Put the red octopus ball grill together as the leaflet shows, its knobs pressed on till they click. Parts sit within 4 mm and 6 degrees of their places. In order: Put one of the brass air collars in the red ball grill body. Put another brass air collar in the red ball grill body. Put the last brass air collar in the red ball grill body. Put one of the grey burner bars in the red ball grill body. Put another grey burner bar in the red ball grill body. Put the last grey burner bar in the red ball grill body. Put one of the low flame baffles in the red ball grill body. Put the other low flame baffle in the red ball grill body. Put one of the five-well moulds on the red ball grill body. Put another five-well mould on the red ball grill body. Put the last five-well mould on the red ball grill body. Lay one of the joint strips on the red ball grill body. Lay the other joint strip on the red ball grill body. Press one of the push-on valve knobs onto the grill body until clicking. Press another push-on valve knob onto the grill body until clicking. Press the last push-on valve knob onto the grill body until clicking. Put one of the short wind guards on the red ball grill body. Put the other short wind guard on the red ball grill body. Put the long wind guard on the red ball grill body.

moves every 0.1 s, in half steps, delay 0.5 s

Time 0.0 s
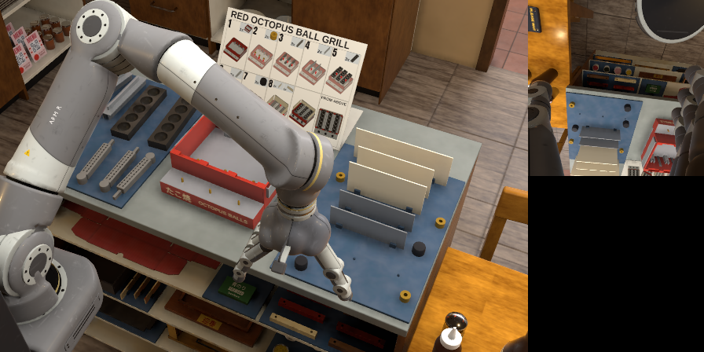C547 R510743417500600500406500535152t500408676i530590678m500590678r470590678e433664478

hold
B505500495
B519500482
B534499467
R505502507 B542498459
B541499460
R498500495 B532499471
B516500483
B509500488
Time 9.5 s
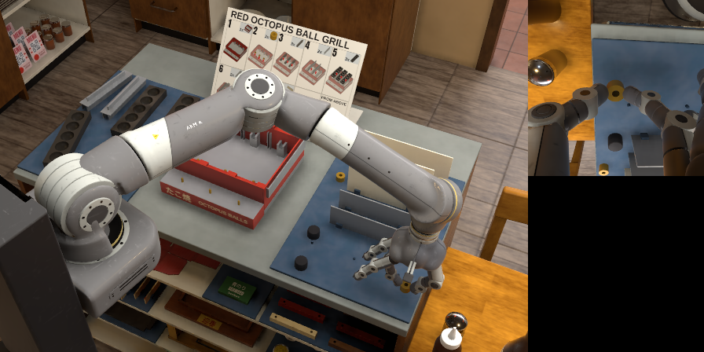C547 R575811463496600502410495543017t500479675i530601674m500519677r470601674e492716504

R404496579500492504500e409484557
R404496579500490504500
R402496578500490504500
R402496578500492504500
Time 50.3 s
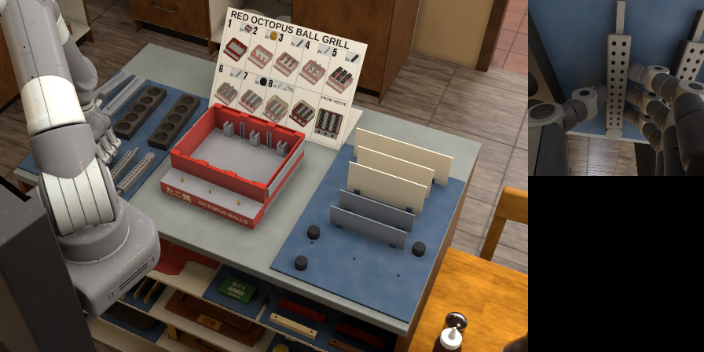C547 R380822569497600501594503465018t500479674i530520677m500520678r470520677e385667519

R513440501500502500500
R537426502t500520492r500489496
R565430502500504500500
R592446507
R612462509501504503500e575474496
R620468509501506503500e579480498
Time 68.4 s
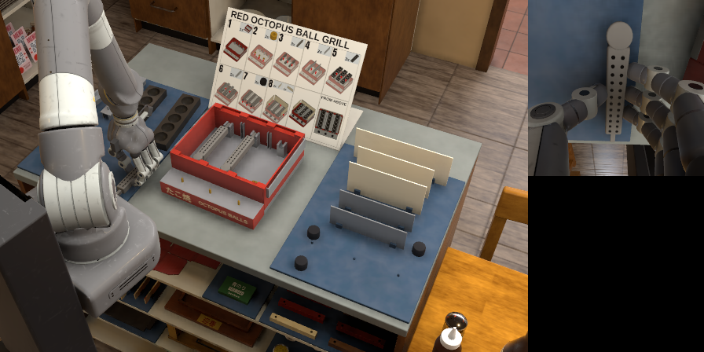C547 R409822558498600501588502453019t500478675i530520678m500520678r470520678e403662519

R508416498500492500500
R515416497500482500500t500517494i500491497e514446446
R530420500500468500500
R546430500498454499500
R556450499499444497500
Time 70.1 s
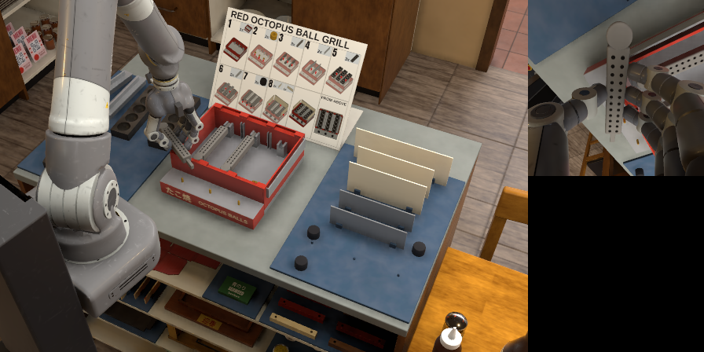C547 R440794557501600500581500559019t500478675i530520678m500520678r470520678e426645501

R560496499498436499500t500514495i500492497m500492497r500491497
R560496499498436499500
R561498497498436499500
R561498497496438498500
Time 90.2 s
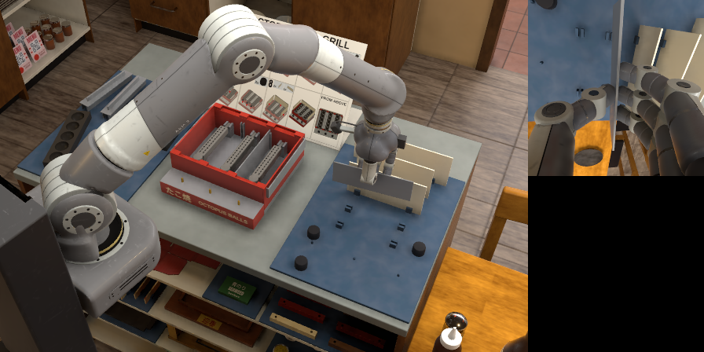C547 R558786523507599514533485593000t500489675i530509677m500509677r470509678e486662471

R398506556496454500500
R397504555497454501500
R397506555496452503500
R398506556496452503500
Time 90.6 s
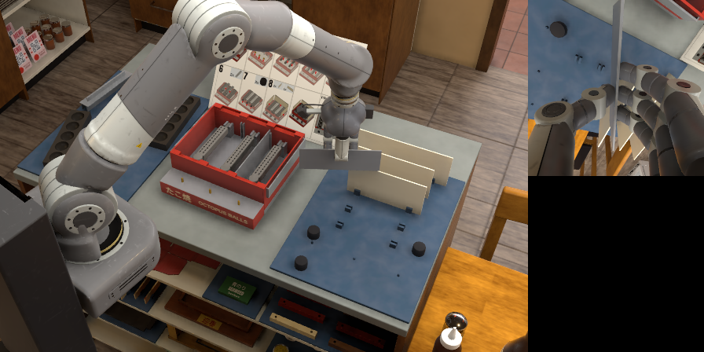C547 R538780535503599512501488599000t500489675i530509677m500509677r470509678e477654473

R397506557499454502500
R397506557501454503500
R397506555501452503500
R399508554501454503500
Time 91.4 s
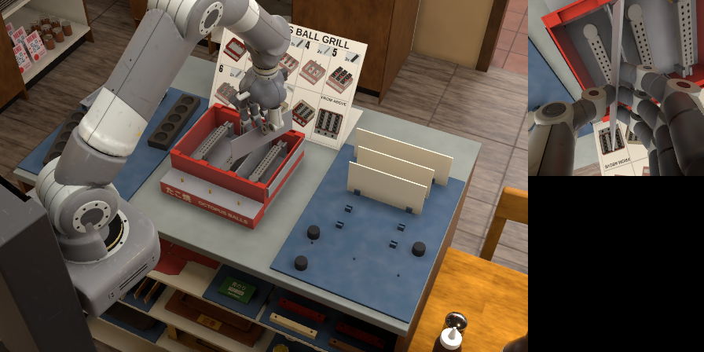C547 R491783560495600507434491575000t500489675i530509677m500509677r470509678e466650484

R478512511502490501500
hold
R501498498500500500500
hold
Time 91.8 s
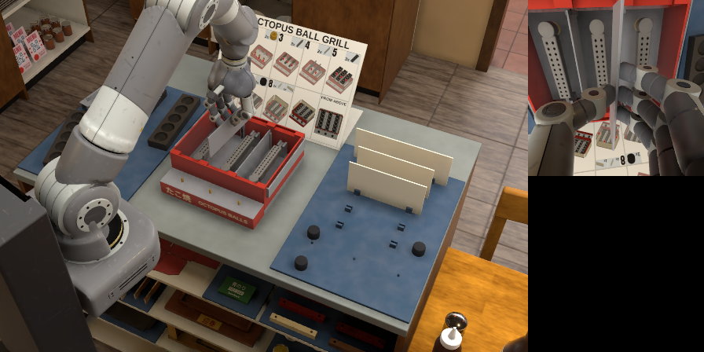C547 R473785570491599506415490552000t500489675i530509677m500509677r470509678e464653490

hold
R500498500
hold
hold
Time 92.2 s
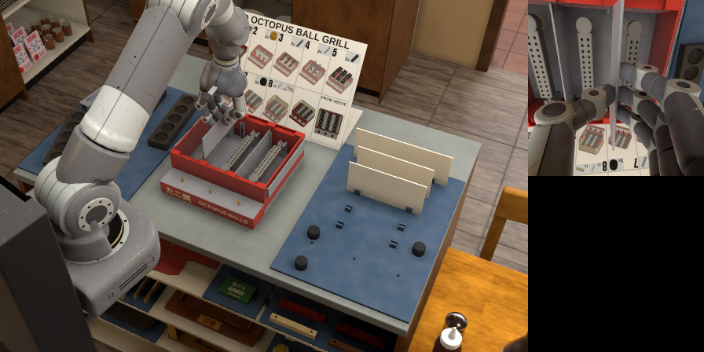C547 R469787572490599505412489546000t500489675i530509677m500509677r470509678e464655493

R502498501
hold
hold
hold
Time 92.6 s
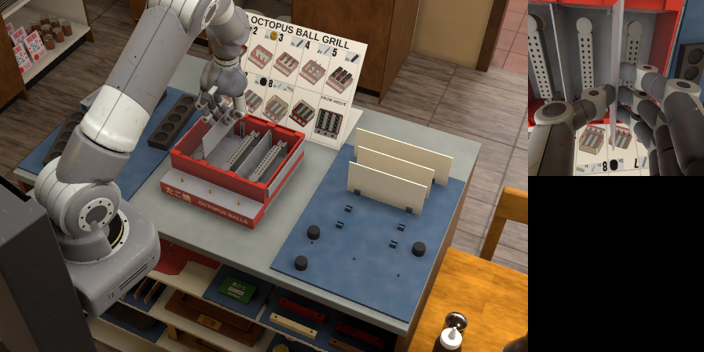C547 R469787572490599505412489546000t500489675i530509677m500509677r470509678e464655493

R501506498
R501516498501500503500
R501528498
R503534499
R500528500
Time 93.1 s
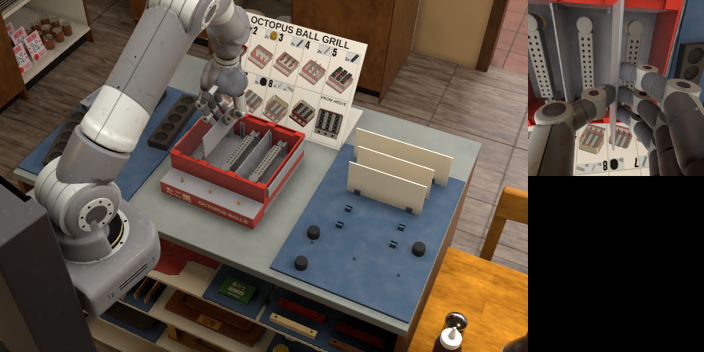C547 R469787572490599505412489546000t500489675i530509677m500509677r470509678e464655493

R499518502
R500508500
hold
hold
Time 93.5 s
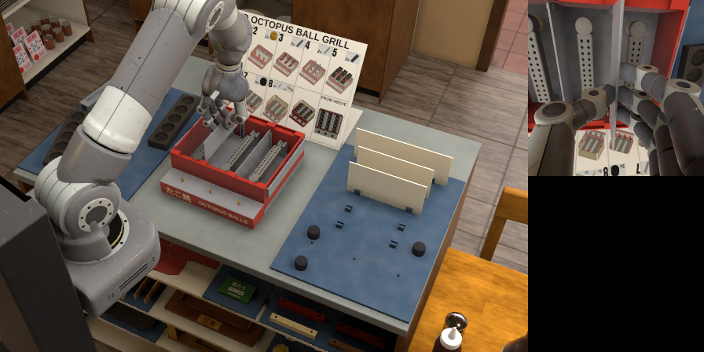C547 R469793571489599505412488546000t500489675i530509677m500509677r470509678e466658495

hold
R501522498
R501546498
R500552500
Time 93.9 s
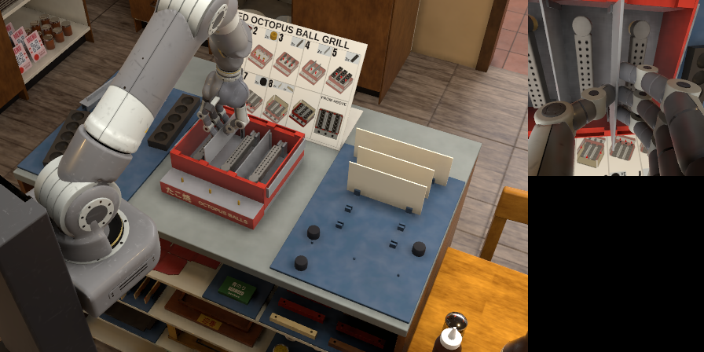C547 R469795572489599505412488546000t500489675i530509677m500509677r470509678e467659496

R500544500
R500532500
R500522500
hold
R499502497
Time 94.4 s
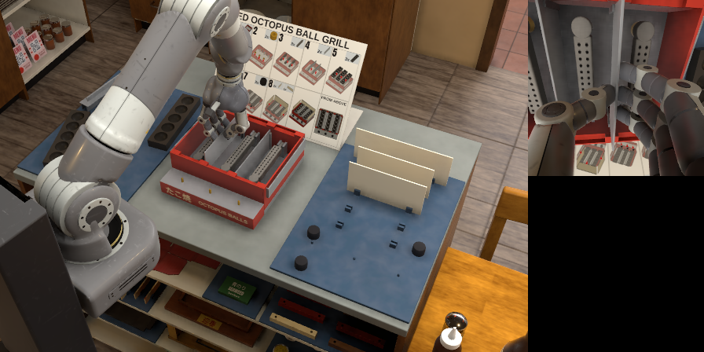C547 R469800571489599505412488546000t500489675i530509678m500509677r470509677e468662498

hold
hold
Rt500520490i500488495m500489495r500489495
Rt500507497i500496498m500496498r500496498
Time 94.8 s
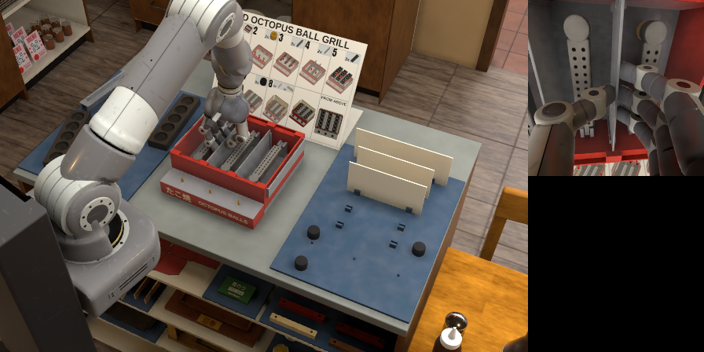C547 R469808572489599505412488546000t500489675i530509678m500509677r470509677e470667502

Rt500499500i500501500m500501500r500501500
Rt500498500i500502500m500502500r500502500
Rt500497500i500503500m500503500r500503500
Rt500496500i500504500m500504500r500504500
Rt500494500i500505500m500505500r500505500
Rt500496500
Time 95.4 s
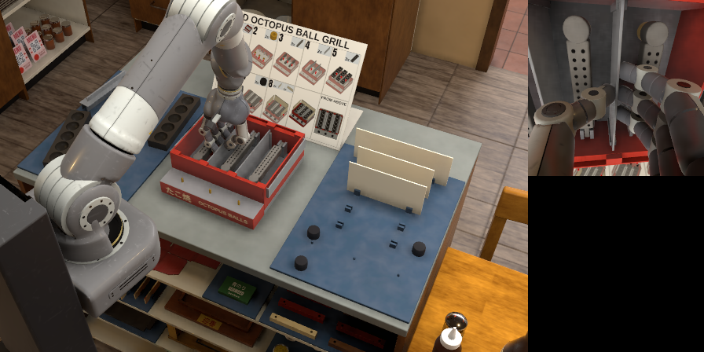C547 R469809571489599505412488546000t500488675i530510678m500510678r470510678e470667502

Rr500503500
hold
Ri500501500m500501500
hold
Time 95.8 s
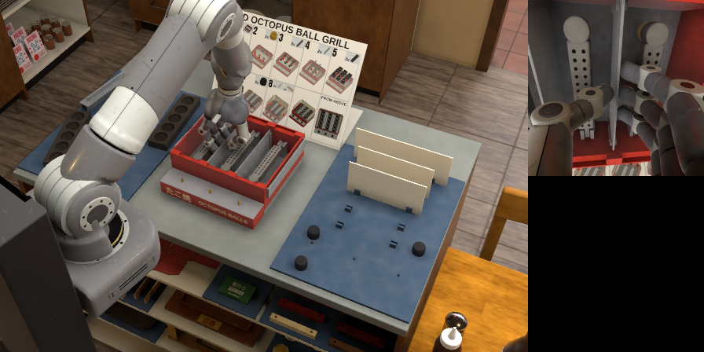C547 R469809571489599505412488546007t500484675i530514678m500514678r470514678e470667502

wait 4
R500502500
hold
hold
Rt500499501
R499494502
R493470508
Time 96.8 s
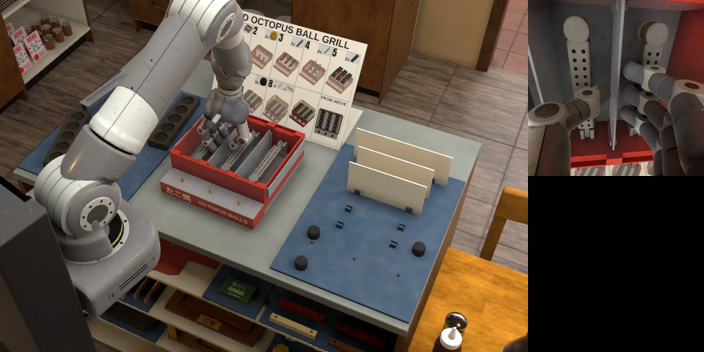C547 R469809571489599505412488546012t500481675i530517678m500517678r470517678e470667502

R483446518499500497500t500495500i500504500m500504500r500504500
R461442538497498496500t500487500i500513500m500513500r500513500
R438452559497494496500t500480500i500521500m500521500r500521500
R426470576497492494500t500476500i500523500m500523500r500523500
R418484583497494494500i500517500m500517500r500517500
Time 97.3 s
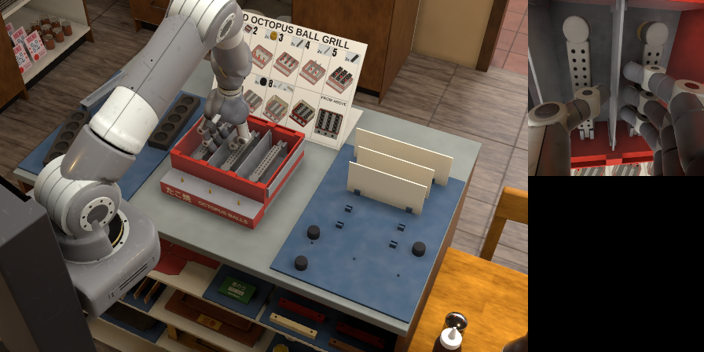C547 R469809572489599505412488546013t500481676i530517678m500517678r470517678e469667502

R414496585497494494500i500510500m500510500r500510500
R418506583498492492500
R424520575498492495500
R436530563498494495500
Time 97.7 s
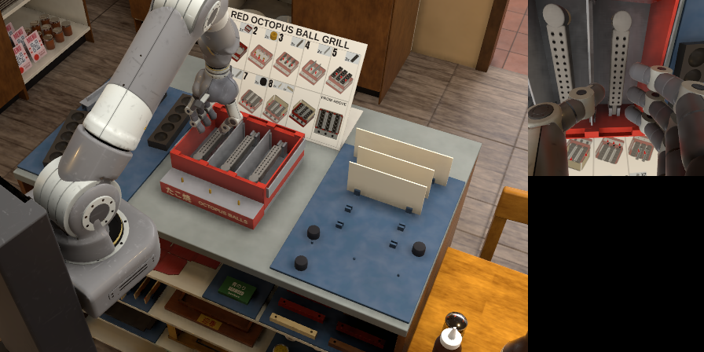C547 R459796582492600504411491544041t500467676i530532678m500532678r470532678e459662507

R453542547
R465552533501498498500
R480556519501498498500
R493550508
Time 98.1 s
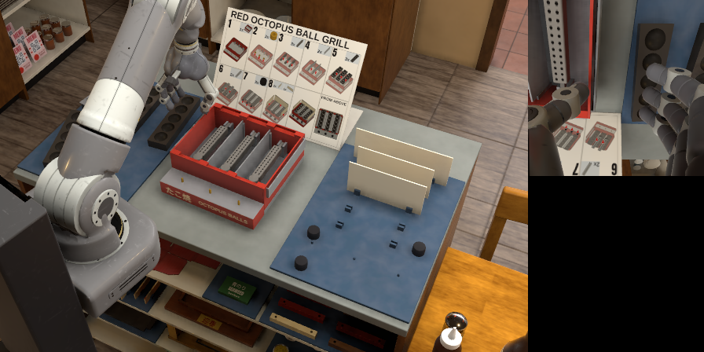C547 R442796598496600501408496540067t500454676i530544678m500544678r470544678e449668518

R499530502
hold
hold
hold
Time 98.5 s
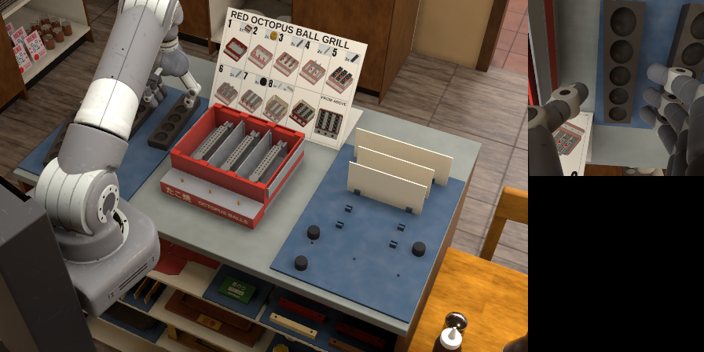C547 R431805610499600499407499537068t500453676i530545678m500545678r470545678e440681528

R500516500
R502532501501500498500
R502536501e505524507
R500530500
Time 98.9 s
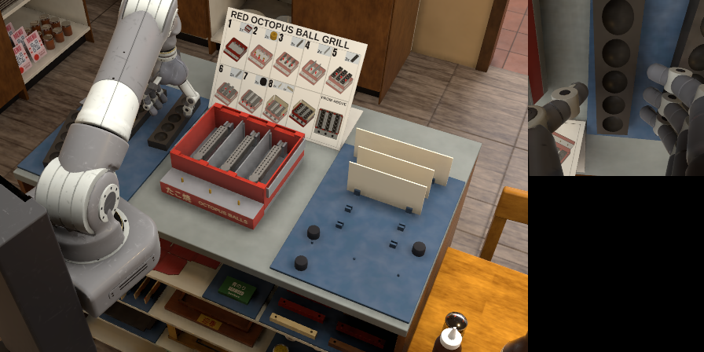C547 R430812611500600500407500536068t500453676i530545678m500545678r470545678e440685531

R501526498
R500518500
R500510500
hold
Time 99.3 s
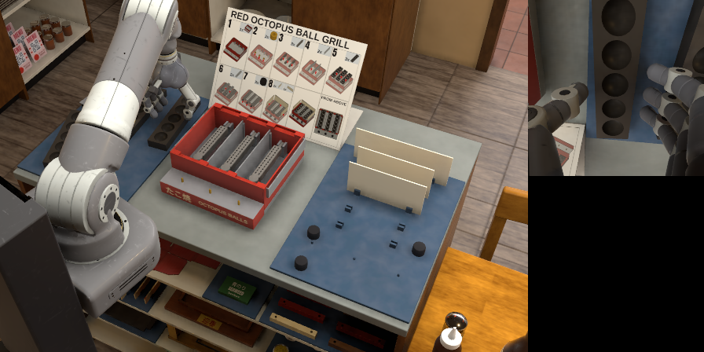C547 R430816611500600500407500536068t500453676i530545678m500545678r470545678e439688532

hold
Rt500504500i500496500m500496500r500496500
Rt500505500i500495500m500495500r500495500
Rt500505500i500495500m500495500r500495500
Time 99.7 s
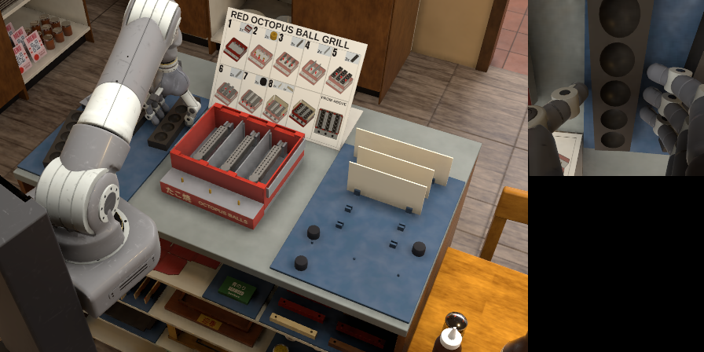C547 R430821611500600500407500536068t500453676i530545678m500545678r470545678e440692533

Rt500505500i500495500m500495500r500495500
Rt500505500i500495500m500495500r500495500
Rt500505500i500495500m500495500r500495500
Rt500500499i500495500m500495500r500499500
Rt500511498i500495499m500495499r500495499
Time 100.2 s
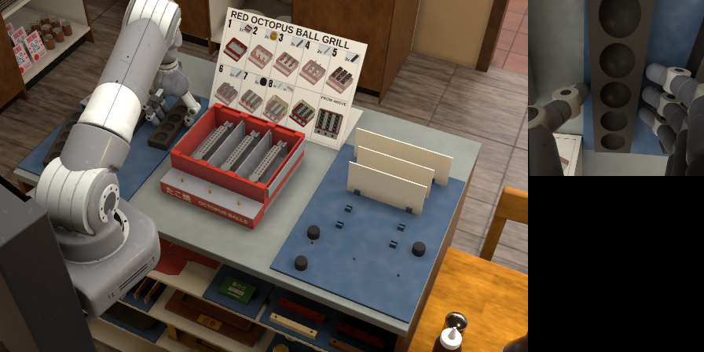C547 R430822611500600500407500536062t500456676i530542678m500542678r470542678e440692533

Rt500523493i500489497m500489497r500489497
Rt500533489i500485496m500485496r500484496
Ri500484496m500485496
Rt500532490i500483496m500483496r500483496
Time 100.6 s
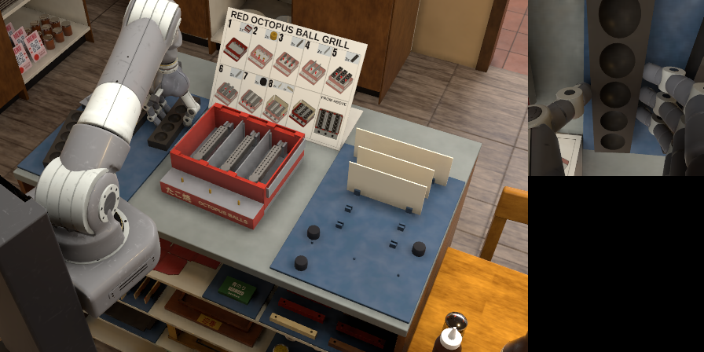C547 R430822611500600500407500536055t500459676i530537678m500537678r470538678e440692533

Rt500531490
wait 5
R500496500
hold
hold
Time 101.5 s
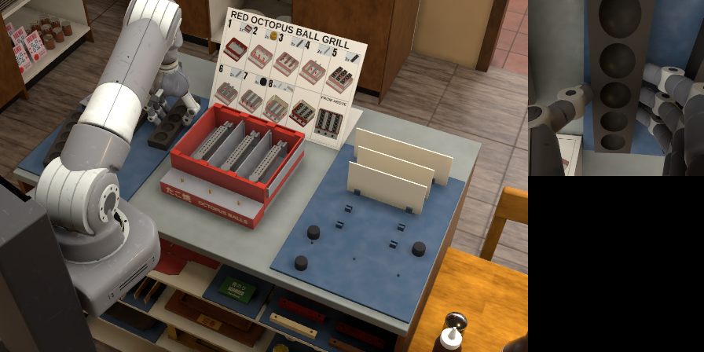C547 R430822611500600500407500536052t500461675i530536678m500536678r470536678e440692533

R501466498
R505432496
R512412491
R522410480
R538416468500502500500
R554428457500504500500
R574446440499504502500
R589464430499504502500
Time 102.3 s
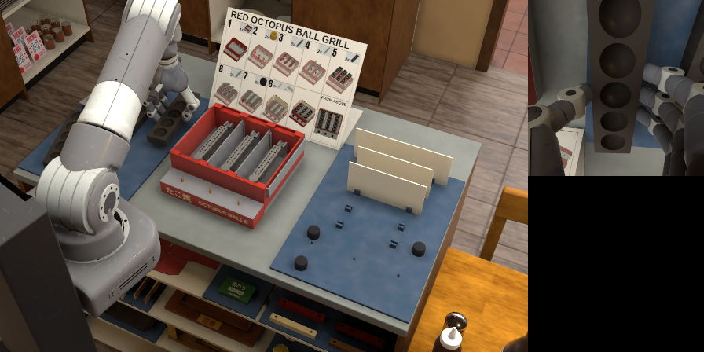C547 R430815611500600500407500536052t500461675i530536678m500536678r470536678e441687531

R597480423498506499500
R596490421
R597494419497504501500
R597494419499506502500
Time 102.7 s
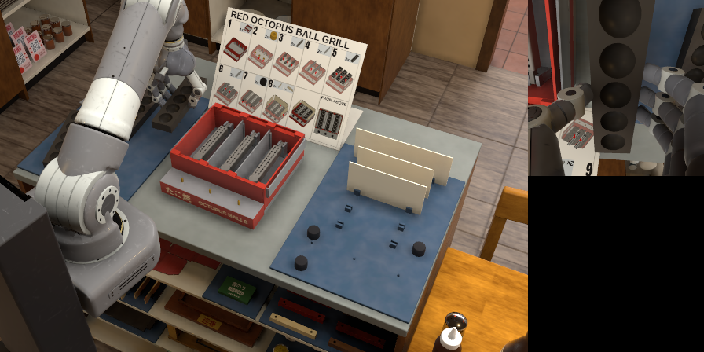C547 R438798604501600501407500538052t500461675i530536678m500536678r470536678e445672522

R596494421500506500500
R594494422498506499500
R592496425
R587498429497504501500
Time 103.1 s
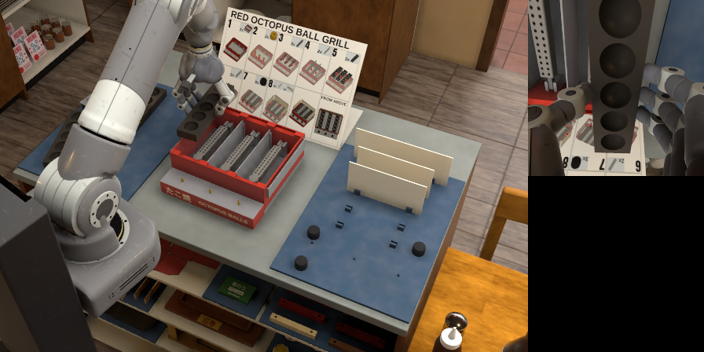C547 R461793585500600501409500541052t500461675i530536678m500536678r470536678e457661506

R567506445
R543514464500502500500
R519510483
hold
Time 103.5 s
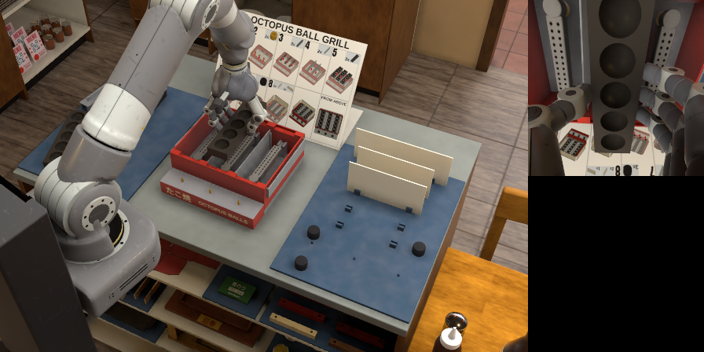C547 R480793570500600501410500544052t500461675i530536678m500536678r470536678e464658497

hold
R500504500499502497500
R502512501
R500514500
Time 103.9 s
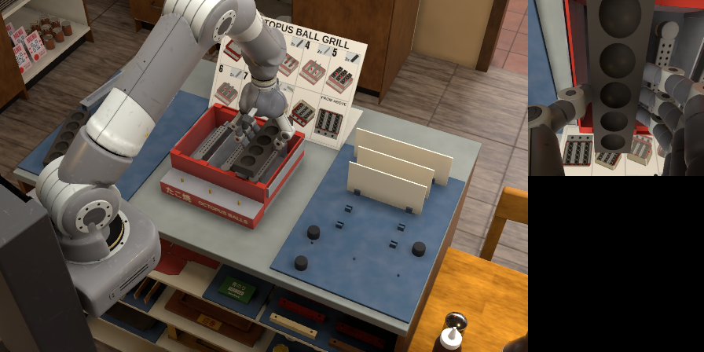C547 R496796557499600500411499546052t500461675i530536678m500536678r470536678e471658490

R500510500
R500508500502500501500
R500506500
R500502500
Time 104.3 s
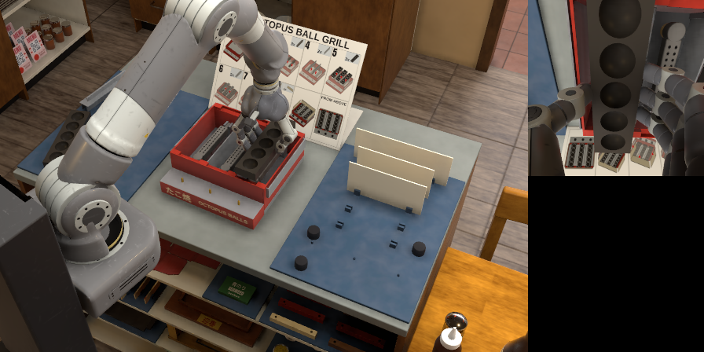C547 R496797557500600500412500547052t500461675i530536678m500536678r470536678e471659491

R498498499
hold
hold
R500500500t500524493i500487497m500487497r500487497
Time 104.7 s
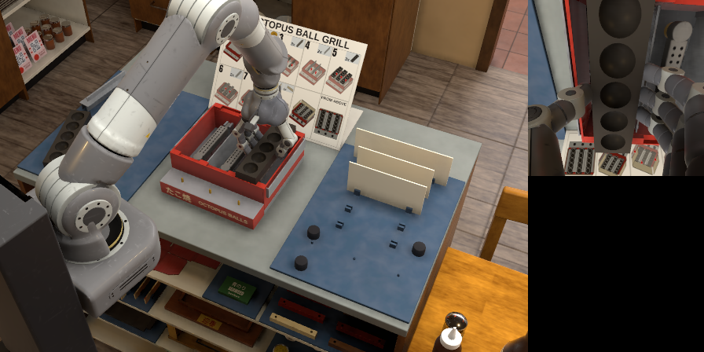C547 R497800557500600500412500547052t500461675i530536678m500536678r470536678e472660492

Rt500508498i500496499m500496499r500496499
R500498500t500499500i500501500m500501500r500501500
Rt500498500i500502500m500502500r500502500
Rt500498500i500502500m500502500r500502500
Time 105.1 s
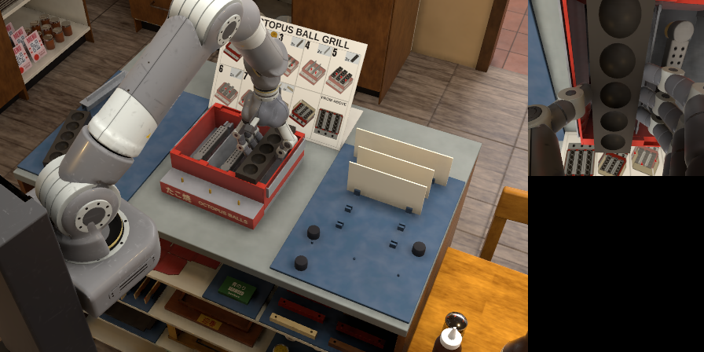C547 R497801557500600501412500547052t500461675i530536678m500536678r470536678e472661492

Ri500502500m500502500r500502500
Rt500499500
hold
hold
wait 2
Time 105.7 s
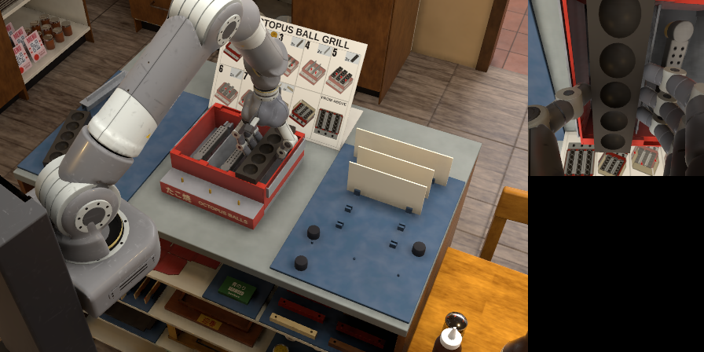C547 R497801557500600501412500547058t500458675i530539678m500539678r470539678e472661492

R500502500
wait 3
R498466499i500501500
R493434501t500496500i500505500m500505500r500504500
R468428505500498500500t500495500r500505500
R439440514500496500500
R410472526498494499500i500502500
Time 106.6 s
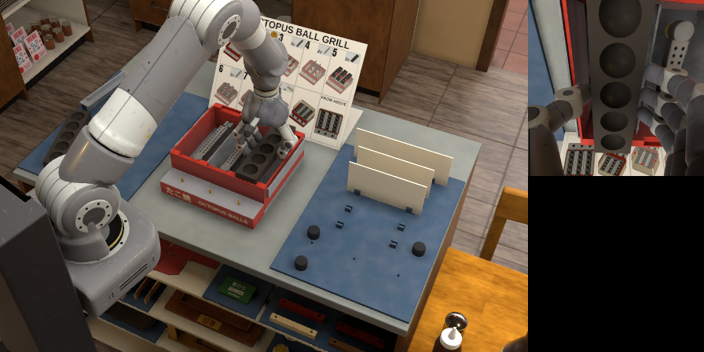C547 R497801557500600501412500547059t500458675i530540678m500540678r470540678e472661492

R390504529497492501500
R383520529499492502500
R386520528500492500500
R384520527500492500500
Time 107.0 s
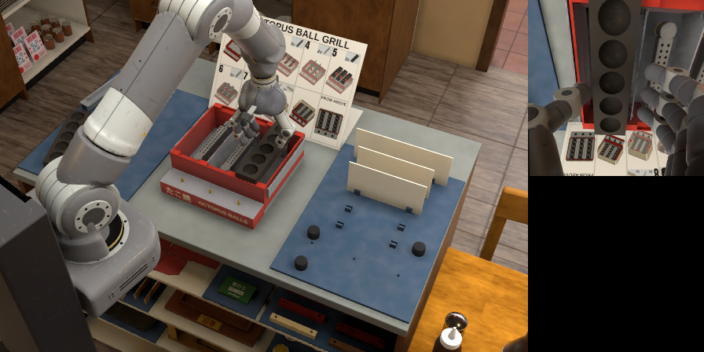C547 R493790558500600501411500546064t500456675i530543678m500543678r470542678e468654488

R382520528499492502500
R383520529499492502500
R386520528502490501500
R386520528502490501500
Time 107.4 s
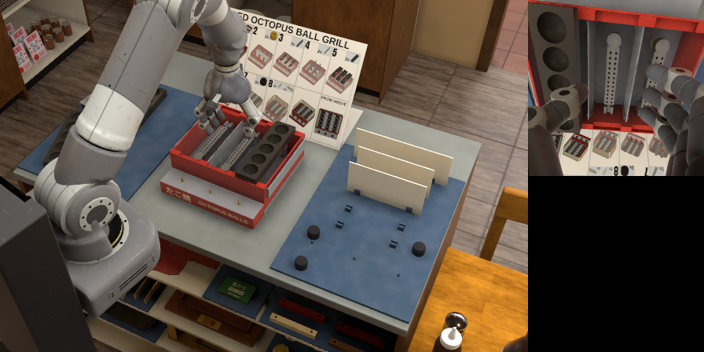C547 R471788564500600500409500541068t500453675i530544678m500544678r470544678e458651493

R384520527500492500500
R385520530500492500500
R386520528502492501500
R384520527502492501500
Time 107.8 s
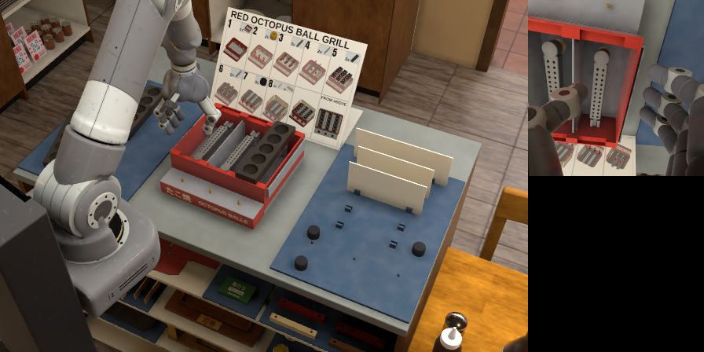C547 R444793570500600499407500536068t500453675i530544678m500544678r470544678e449652502

R384518527502492501500
R384520527502492501500
R386520528500492500500
R386520528499490502500
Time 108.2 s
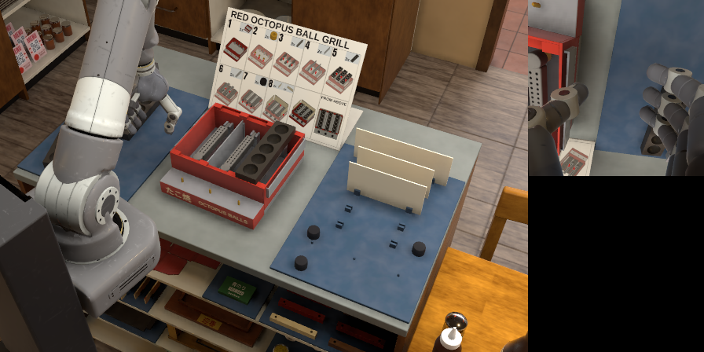C547 R418797576500600500404500529068t500453675i530544678m500544678r470544678e438656512

R386522528501490503500
R397522525502492501500
R408522522502494501500
R430524516502496501500
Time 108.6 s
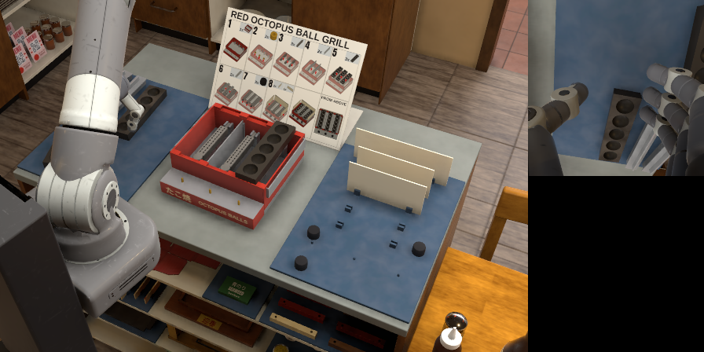C547 R392802583500600500403500524068t500453675i530544678m500544678r470544678e424663520

R452524512502496501500
R477514505
hold
hold
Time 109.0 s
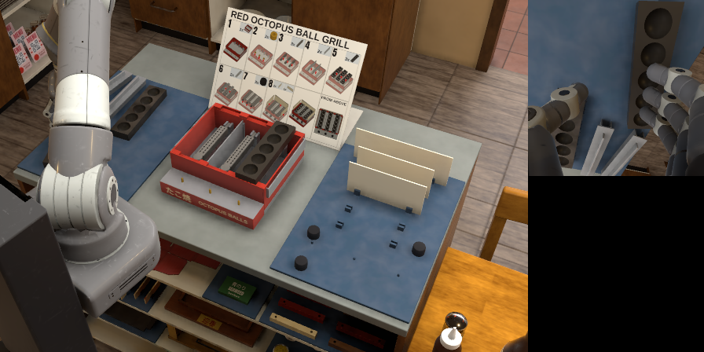C547 R365808589500600499401500516068t500453675i530544678m500544678r470544678e407676529

hold
hold
hold
R504516502
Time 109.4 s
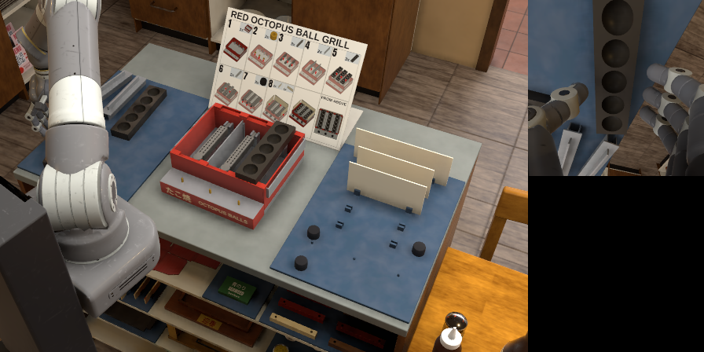C547 R356812591500600499401500514068t500453675i530545678m500544678r470545678e403680531

R505532503
R504538502
R501532503
R501526498
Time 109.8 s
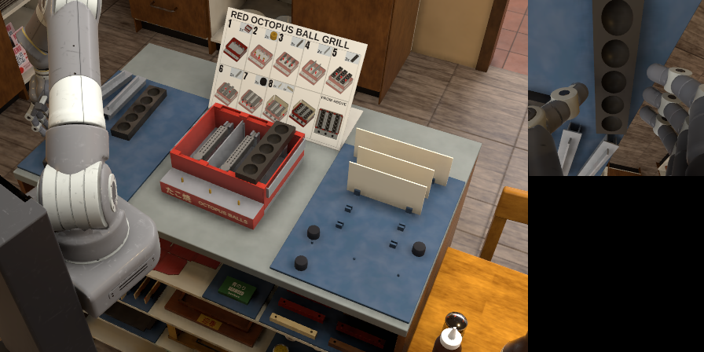C547 R356812591500600500401500514068t500453675i530545678m500544678r470545678e403680531

R500518500
R500510500
hold
hold
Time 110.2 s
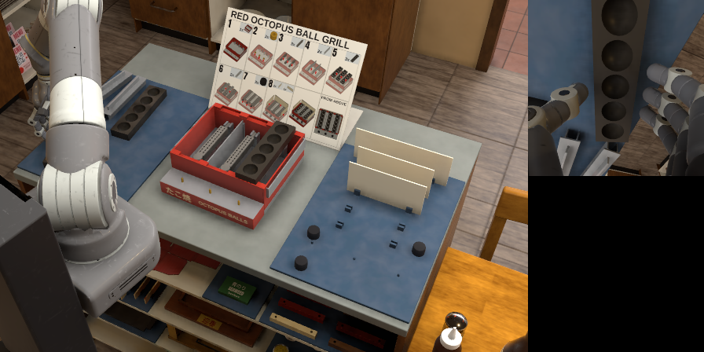C547 R356818592500600500401500514068t500453675i530545678m500544678r470545678e402685533

Rt500504500i500496500m500496500r500496500
Rt500505500i500495500m500495500r500495500
hold
Rt500505500i500495500m500495500r500495500
